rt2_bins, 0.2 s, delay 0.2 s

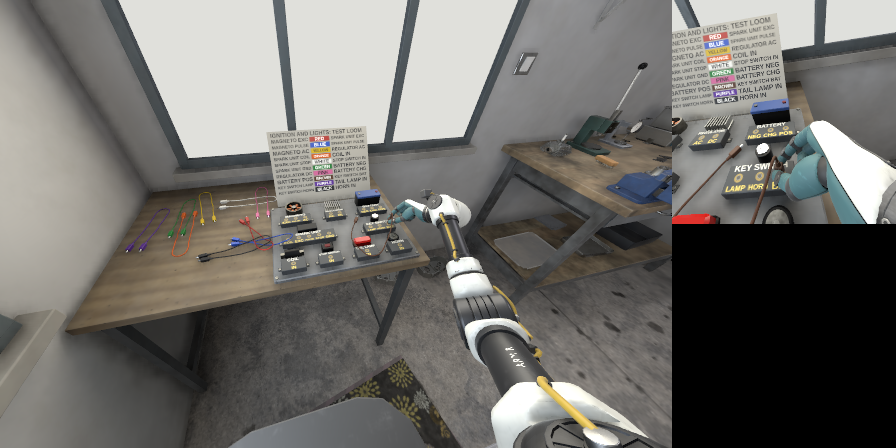R 648 -378 60, 25 65 -72, 94 -33 2, 0, tips 16 36 124, 18 57 125, 7 45 63, -10 43 56, -22 42 51. Base. Camera 97 -10 594, 72 -20 -67, -25 -97 2

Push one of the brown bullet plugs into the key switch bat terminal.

0 128 128 127 128 128 128 255 128 120 132 126 136 132 128 128 128 128 128 128 128 128 128 128 128 128
